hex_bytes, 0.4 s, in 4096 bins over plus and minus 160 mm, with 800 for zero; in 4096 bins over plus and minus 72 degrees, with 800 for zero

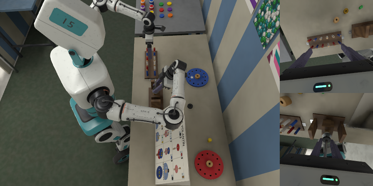R 9 1072 634, -50 87 3, -6 0 -100, 35. L -15 1039 924, 0 100 0, -5 0 -100, 128. Base. Camera 1226, -7 87 49, 100 8 0

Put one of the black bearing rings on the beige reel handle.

8658008A9800800800CBF800800800800800800000800800800
